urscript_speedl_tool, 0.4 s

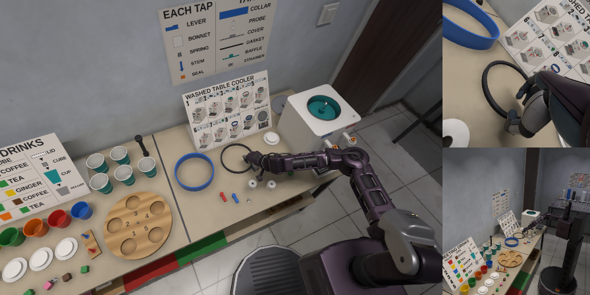R 151 949 498, -7 99 8, -63 -10 77, 12, tips 14 22 90, 15 56 91, 5 37 63, -9 33 55, -18 32 50. Base. Camera 988, 2 85 53, 100 -2 0

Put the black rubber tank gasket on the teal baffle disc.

speedl(in_tool([0.001, -0.005, 0.086, 0.00, 0.00, 0.00]), a=5)
rq_move(218)
set_thumb([0.000, 0.000, 0.000])
set_index([0.000, 0.000, 0.000])
set_middle([0.000, 0.000, 0.000])
set_ring([0.000, 0.000, 0.000])
set_little([0.000, 0.000, 0.000])
set_base([0.000, 0.000, 0.000])
